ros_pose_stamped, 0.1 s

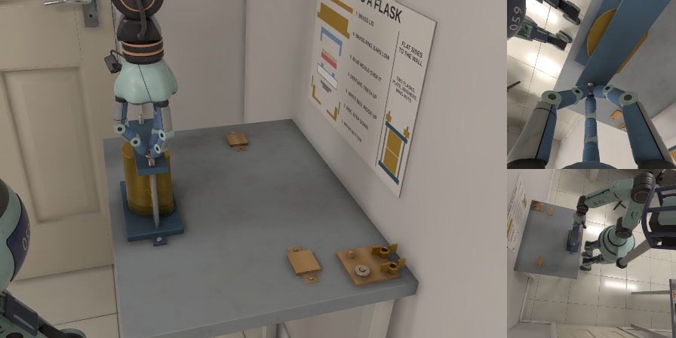R 296 -26 182, 0 0 -100, 100 1 0, 9, tips 0 -13 146, 10 6 146, -11 5 146. Base. Camera 245 -788 605, 24 82 -53, 96 -27 3
pose: {position: {x: 0.2955, y: -0.0261, z: 0.1823}, orientation: {x: -0.702, y: -0.712, z: 0.000, w: 0.000}}
gripper: {position: 0.0089}
thumb: {thumb_x: 0.0000, thumb_y: -0.0133, thumb_z: 0.1460}
index: {index_x: 0.0104, index_y: 0.0059, index_z: 0.1460}
middle: {middle_x: -0.0112, middle_y: 0.0048, middle_z: 0.1461}
base: {forward: 0.0000, left: 0.0000, turn_left: 0.000}

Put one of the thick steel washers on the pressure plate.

pose: {position: {x: 0.2964, y: -0.0255, z: 0.1804}, orientation: {x: -0.702, y: -0.712, z: 0.000, w: 0.000}}
gripper: {position: 0.0000}
thumb: {thumb_x: 0.0000, thumb_y: -0.0062, thumb_z: 0.1427}
index: {index_x: 0.0009, index_y: 0.0003, index_z: 0.1405}
middle: {middle_x: -0.0009, middle_y: 0.0008, middle_z: 0.1406}
base: {forward: -0.0001, left: 0.0000, turn_left: 0.000}
